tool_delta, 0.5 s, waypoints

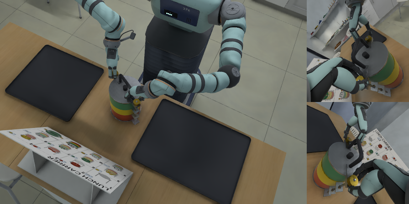R -86 941 670, 0 100 0, -10 0 -100, 24, tips 13 22 104, 21 60 105, 6 57 105. L 13 940 539, 0 100 0, 98 0 -18, 18, tips 22 -27 103, 20 -56 105, 5 -60 105. Base. Camera 1125, 7 87 49, 100 -8 0

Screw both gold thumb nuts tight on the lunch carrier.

R503500500500500500501t500500500i500499500m500500500 L497500501500500495501t497501500i500499500m500501500 B500500500
